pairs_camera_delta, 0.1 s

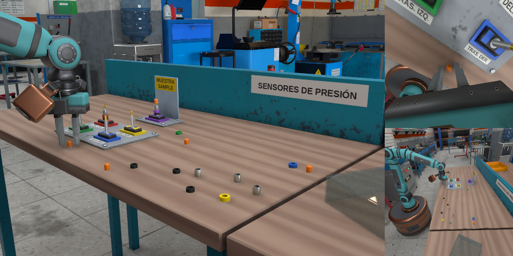R -320 32 1028, 2 97 25, 100 -2 0, 27. Camera 296, -2 -97 -25

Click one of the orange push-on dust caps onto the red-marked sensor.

position x=+0 y=+0 z=+0 rotation rx=-0.1 ry=-0.5 rz=-0.1 grip=-27
